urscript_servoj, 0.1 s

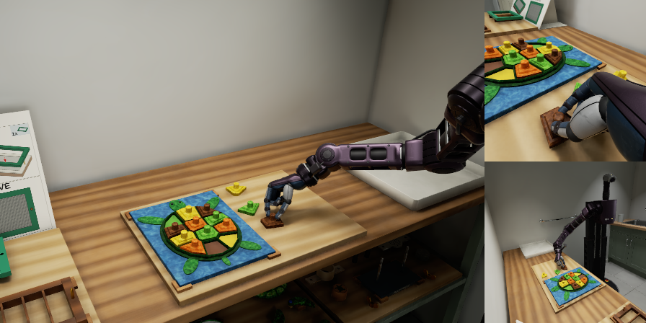R joints -39 35 43 85 88 -38 -1, 263 -522 43, 42 40 -81, 69 -72 -1, 5, tips 13 26 105, 13 50 106, 6 37 60, -8 34 54, -18 33 48. Torso joints 768. Base. Camera 685 374 679, -31 -84 -45, -94 33 4
servoj([-0.6808, 0.6081, 0.7474, 1.4793, 1.5318, -0.6718, -0.0253])
rq_move(240)
set_thumb([0.013, 0.026, 0.105])
set_index([0.013, 0.050, 0.106])
set_middle([0.006, 0.037, 0.060])
set_ring([-0.008, 0.034, 0.054])
set_little([-0.018, 0.033, 0.048])
set_torso([0.768])
set_base([0.000, 0.000, 0.0000])

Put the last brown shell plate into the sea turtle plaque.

servoj([-0.6915, 0.6100, 0.7509, 1.4999, 1.5151, -0.6654, 0.0032])
rq_move(255)
set_thumb([0.013, 0.031, 0.103])
set_index([0.014, 0.044, 0.104])
set_middle([0.006, 0.037, 0.059])
set_ring([-0.008, 0.034, 0.052])
set_little([-0.017, 0.033, 0.047])
set_base([0.000, 0.000, 0.0002])
